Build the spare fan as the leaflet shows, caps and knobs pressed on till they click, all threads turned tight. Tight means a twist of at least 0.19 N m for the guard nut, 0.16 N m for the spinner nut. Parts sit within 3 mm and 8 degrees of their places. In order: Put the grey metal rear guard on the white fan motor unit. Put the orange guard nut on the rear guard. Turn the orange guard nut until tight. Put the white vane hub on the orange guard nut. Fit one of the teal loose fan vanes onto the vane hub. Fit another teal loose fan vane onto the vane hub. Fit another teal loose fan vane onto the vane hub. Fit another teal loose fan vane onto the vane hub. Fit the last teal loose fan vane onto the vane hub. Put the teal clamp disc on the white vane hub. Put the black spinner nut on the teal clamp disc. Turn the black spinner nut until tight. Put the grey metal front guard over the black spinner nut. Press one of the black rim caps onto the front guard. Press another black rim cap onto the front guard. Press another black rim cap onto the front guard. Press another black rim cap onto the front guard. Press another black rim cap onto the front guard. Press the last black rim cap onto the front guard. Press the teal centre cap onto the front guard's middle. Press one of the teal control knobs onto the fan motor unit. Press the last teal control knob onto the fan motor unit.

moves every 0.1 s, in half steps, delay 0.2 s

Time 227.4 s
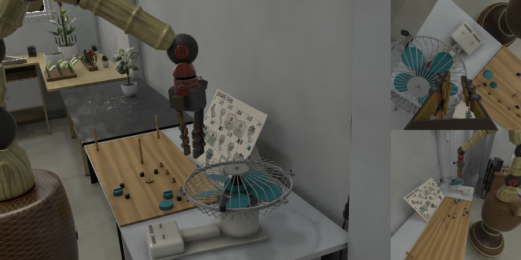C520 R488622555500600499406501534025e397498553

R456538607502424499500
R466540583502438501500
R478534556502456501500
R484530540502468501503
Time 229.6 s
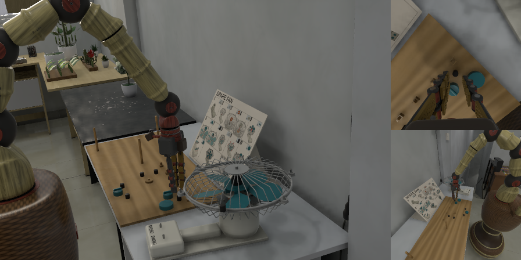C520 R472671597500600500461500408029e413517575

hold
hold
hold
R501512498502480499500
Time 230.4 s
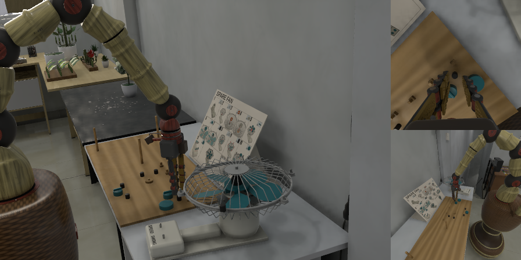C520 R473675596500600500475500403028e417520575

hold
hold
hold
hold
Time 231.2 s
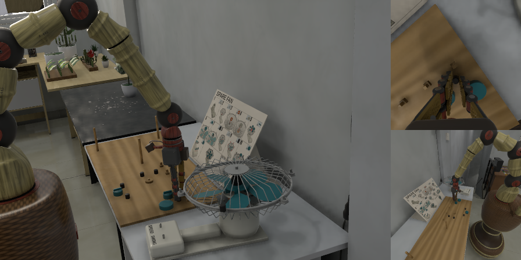C520 R473679596500600500477500403014e418522575

hold
hold
R499478498500496500500
R499456496500488500500
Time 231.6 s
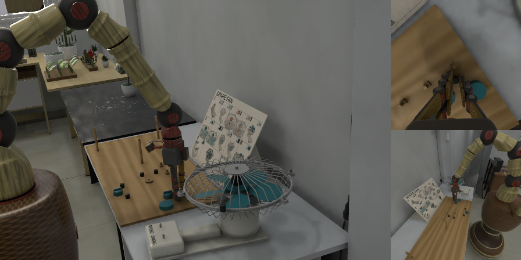C520 R473679596500600500477500403013e418522575

R501424489500466500500
R499402480500444500500
R505384464500428500500
R504380445500420500500
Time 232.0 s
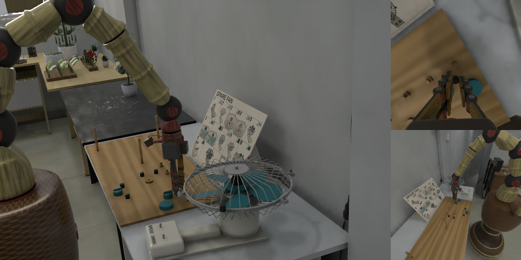C520 R473669595500600500493500400013e411514572

R508386428500416500500
R508394413498414501500
R511406400498414501500
R511416394498416501500
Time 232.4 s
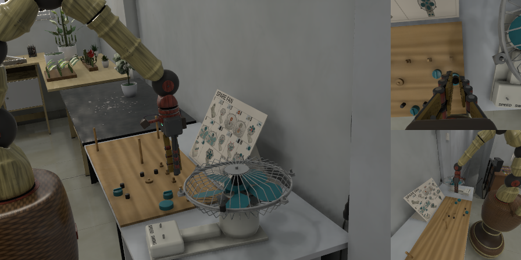C520 R474646583501600501547501412013e399503562

R510430383498416501500
R511440379498416501500
R512456375498416501500
R513472377498420499500
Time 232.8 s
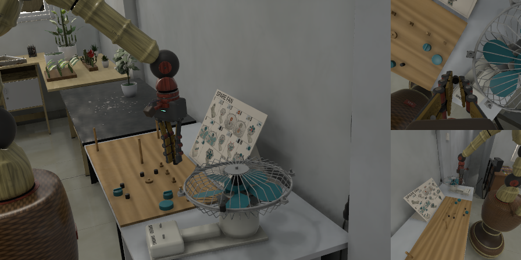C520 R476632565500600501584500446013e393498555

R509496394498432499500
R508512419496448499500
R503522449496462501500
R501526473498472499500
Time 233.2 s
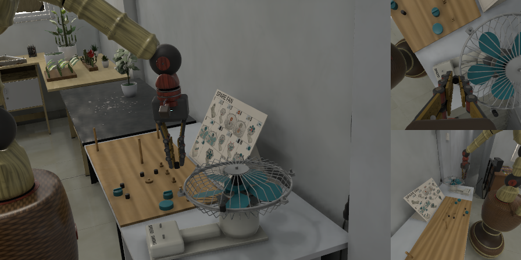C520 R479627539500600502600500502013e393498547

R498534486499480498500
R498536494499488498500
R498524499500494500500
hold
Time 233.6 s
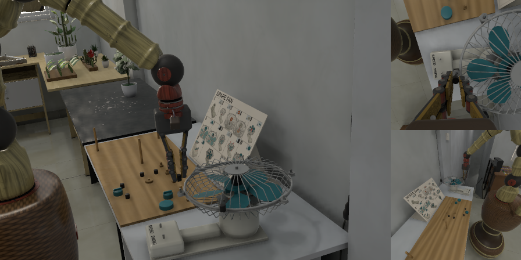C520 R480632534500600500598500520013e396500545

hold
hold
hold
hold
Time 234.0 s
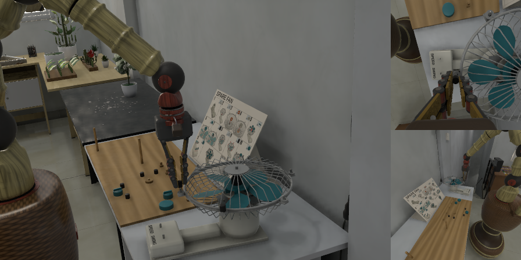C520 R479635533500600501597500522013e398501545

R497498503
hold
R497496503
hold
hold
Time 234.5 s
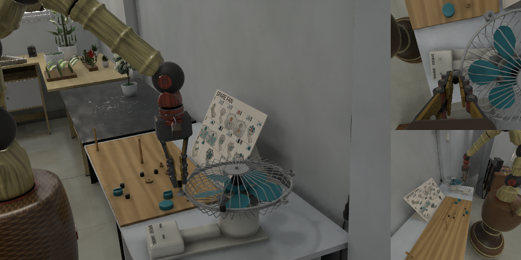C520 R479635534500600501598500522013e398501545

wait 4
R499500502
R501504504
R501506504
R501506502
R498506501
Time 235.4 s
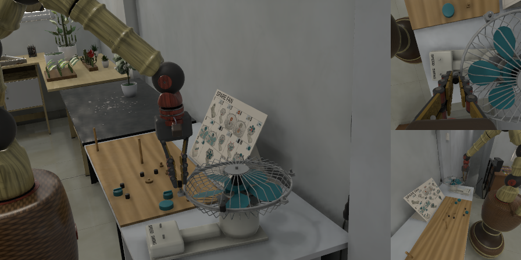C520 R480636534500600501598500522013e398501545

R498506499
R498504499
hold
hold
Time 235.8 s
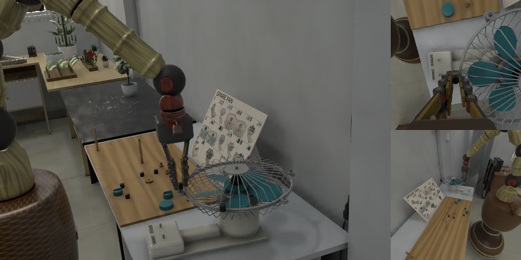C520 R480638534500600501598500522013e400502545

hold
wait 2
R496502501
R496506501
R496510501
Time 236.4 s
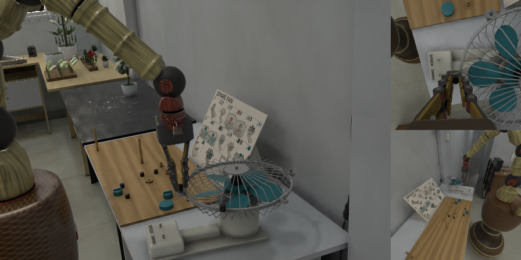C520 R480638534500600501598500522013e400502545

R496510501
R496512501
R496516501
R494522502
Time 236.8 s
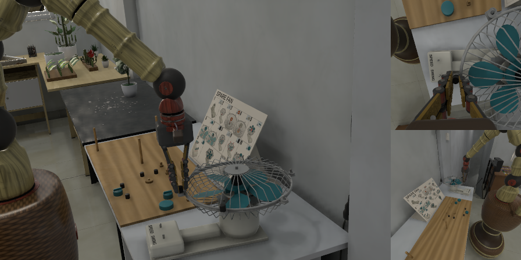C520 R480640534500600501598500522013e400502545

R494526502
R492530502
R500498500500500500500
hold
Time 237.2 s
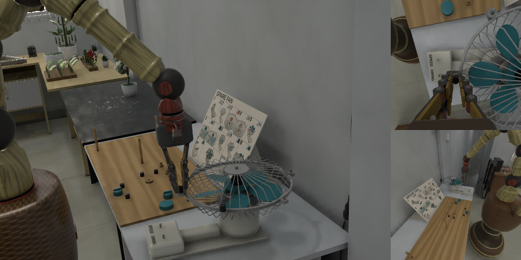C520 R480640534501600500598499522013e401503545

R498498501
hold
R498498501500500500500
hold
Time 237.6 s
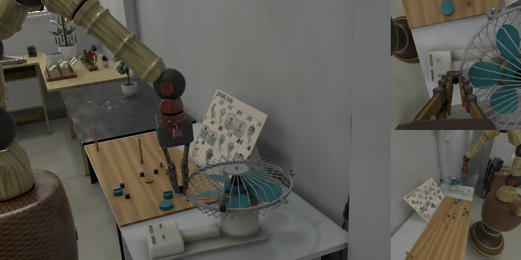C520 R480640534500600500598500522013e400502545

hold
R498496501
R498494501
hold
hold
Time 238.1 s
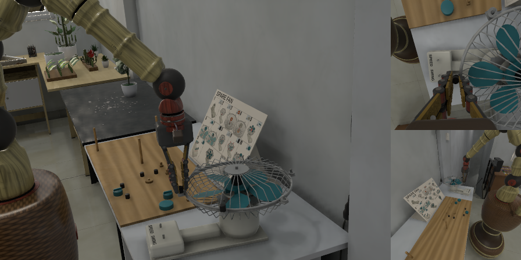C520 R480640534500600500597500522013e400502545

R498494501500500500510
R498494501500500500508
hold
hold
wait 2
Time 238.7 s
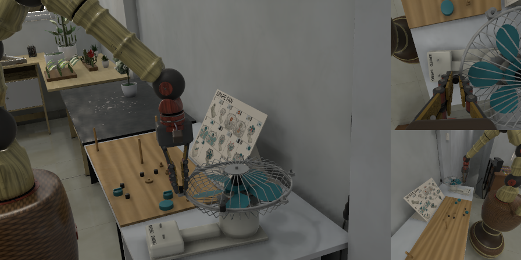C520 R480640534500600500598500522014e400502545

hold
hold
R496480501
R493466504500502500500
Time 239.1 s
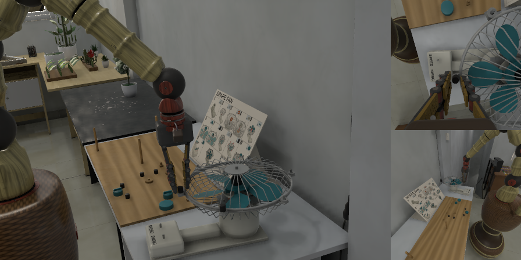C520 R480640534500600500598500522021e400502545

R487458512500506500500
R476466527501510502500
R459470556500518500500
R440478584500524500503
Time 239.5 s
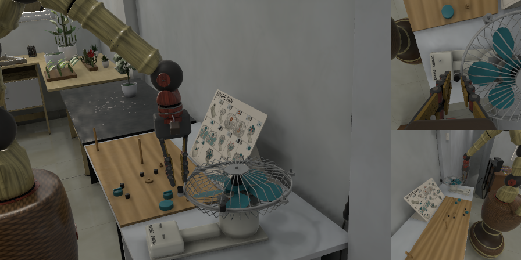C520 R478634535500600500598500520021e397500546

R423490605500530500500
R417502615501532502500
R415516618501534502500
R415524618502534501504
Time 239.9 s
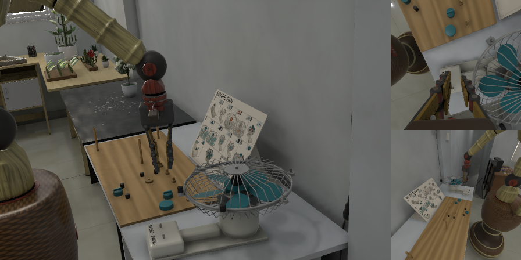C520 R464631556501600499600499499021e383495553

R415534616502534501500
R416540613502534501500
R419548608502534501500
R421558606504534501500
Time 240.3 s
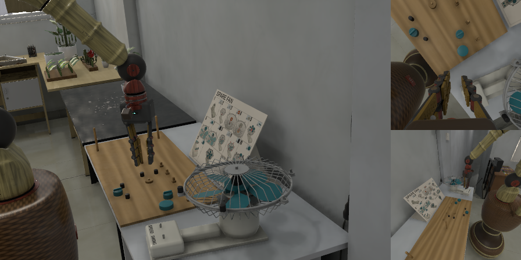C520 R448637579501600498597499476025e376494559

R425572601505534503500
R432582593503534503503
R447584572502530501500
R460580550502524501500
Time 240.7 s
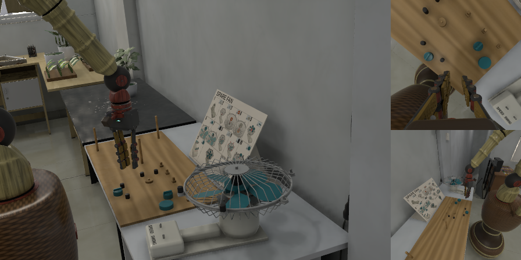C520 R433651600500600499588499453025e379498568

R476564527504518501500
R489548511504512499500
R497540503504508499500
R498540499
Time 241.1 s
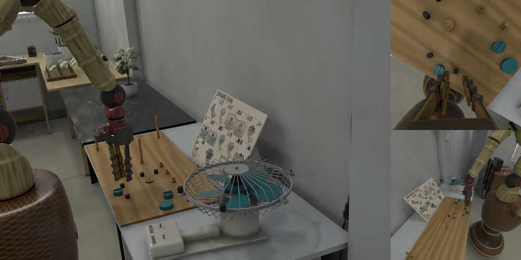C520 R428664607500600499582500442028e385504576

R498528499
R499508498500502500500
hold
hold
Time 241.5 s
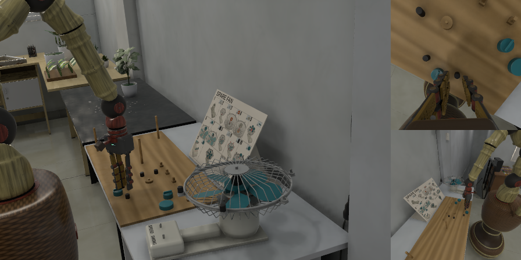C520 R427671608500600500580500440028e390508580

hold
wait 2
R501498498
hold
hold
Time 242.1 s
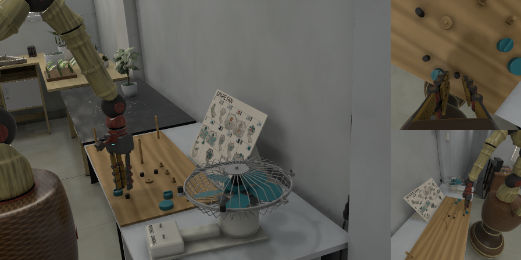C520 R427671608500600500580500440028e390508580

hold
R500512494
R504528491
R504538491
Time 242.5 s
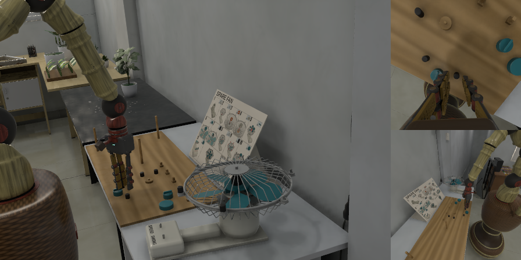C520 R428671608500600500580500440028e390508580

R501534496
R499520496
hold
hold
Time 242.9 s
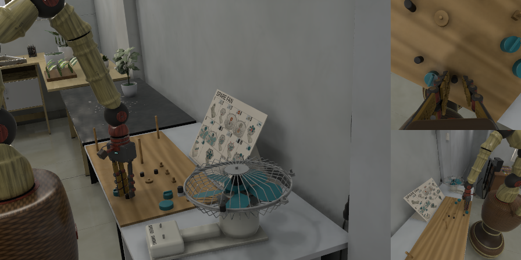C520 R428679607499600500580500440028e396513583

R498496499502500499472
hold
R499498498
hold
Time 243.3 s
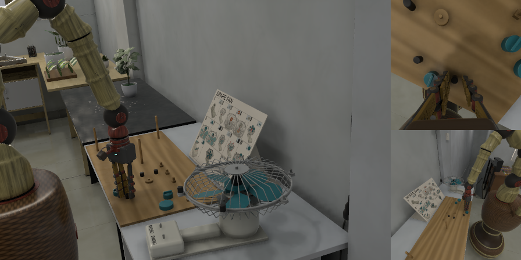C520 R428679606500600500580500440028e395513583

hold
hold
hold
hold
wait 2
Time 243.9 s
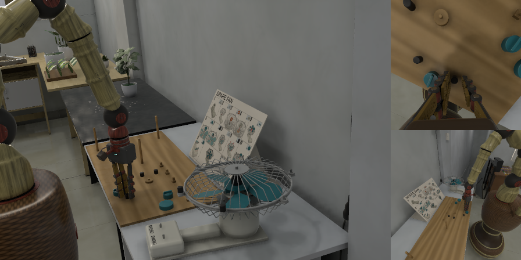C520 R428679606500600500580500440023e395513582

hold
hold
hold
hold
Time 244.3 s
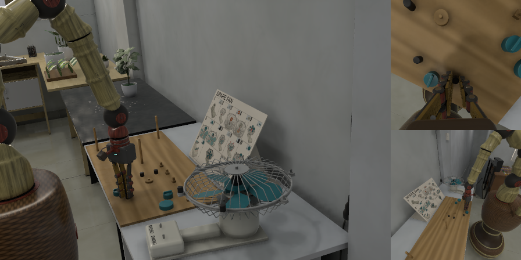C520 R428679606500600500580500440014e395513582

hold
hold
R499478498
R499460498
